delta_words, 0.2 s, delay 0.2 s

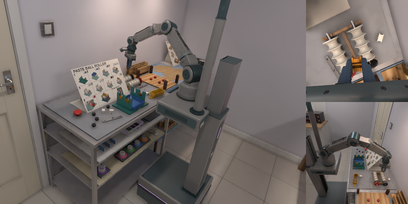R -136 624 1723, -9 100 3, -57 -8 82, 19. Base. Camera 804, 6 48 88, 99 -12 0

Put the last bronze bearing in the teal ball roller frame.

R right 62 up 22 near 100 tipnear 1 ccw 29 tipright 4 close 19 B500500500
